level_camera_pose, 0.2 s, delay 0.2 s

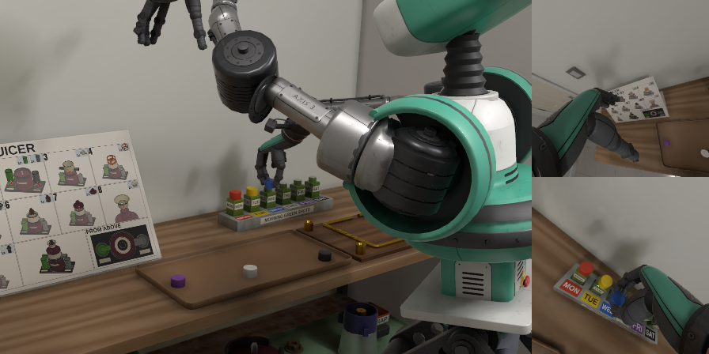R 34 528 1819, 1 100 0, -66 1 75, 21, tips 15 28 124, 24 64 126, 6 63 125, -10 41 57, -22 42 51. L -164 144 1415, 0 100 0, 88 0 -48, 96, tips 15 12 123, 21 -106 124, 4 -106 125, -13 -107 122, -28 -104 102. Base. Camera 637, 1 27 96, 100 -4 0
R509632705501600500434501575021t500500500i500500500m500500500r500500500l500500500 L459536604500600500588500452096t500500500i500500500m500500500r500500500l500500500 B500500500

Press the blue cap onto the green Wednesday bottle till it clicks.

R508633714500600500434500575007t502518495i498489497m500493497r500501499l501499500
